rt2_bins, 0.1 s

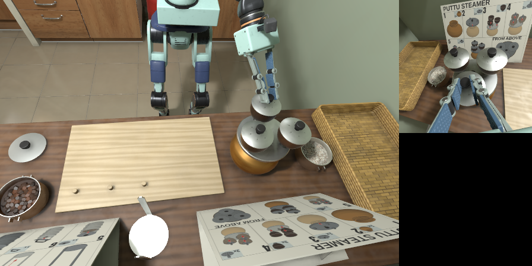R 636 222 248, 65 31 -69, 43 -90 0, 22. Camera 1025 -44 684, -52 12 -85, 8 99 9

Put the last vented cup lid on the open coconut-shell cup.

0 128 128 128 128 128 128 233
